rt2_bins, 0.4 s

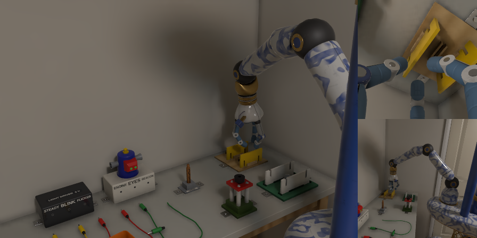R 580 117 87, 5 -12 -99, 91 41 -1, 27, tips 0 -22 147, 19 11 147, -18 11 146. Camera -577 492 639, 93 -11 -36, -13 -99 -4

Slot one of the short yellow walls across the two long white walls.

0 128 127 112 128 128 126 218 128 132 128 125 126 128 131 126 128
